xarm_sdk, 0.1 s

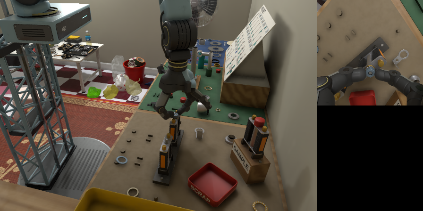R 613 -234 887, 0 0 -100, 79 61 0, 15, tips 0 -20 158, 30 124 158, 0 19 161, -30 124 158. Base. Camera 634 -916 1359, -10 84 -54, 99 12 0
arm.set_servo_cartesian([612.6, -233.9, 886.7, 180.0, 0.1, 127.9])
arm.set_gripper_position(85)
arm.move_thumb(0.0, -19.6, 158.3)
arm.move_index(30.3, 123.8, 157.8)
arm.move_middle(0.0, 18.9, 160.7)
arm.move_ring(-30.3, 123.5, 157.7)
base.move(0.0, 0.0, 0.0)

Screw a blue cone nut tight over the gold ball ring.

arm.set_servo_cartesian([613.6, -232.7, 885.6, 180.0, 0.1, 130.4])
arm.set_gripper_position(3)
arm.move_thumb(0.0, -17.7, 156.3)
arm.move_index(30.3, 120.8, 159.8)
arm.move_middle(0.0, 13.9, 157.7)
arm.move_ring(-30.3, 119.5, 160.7)
base.move(0.1, 0.0, 0.0)
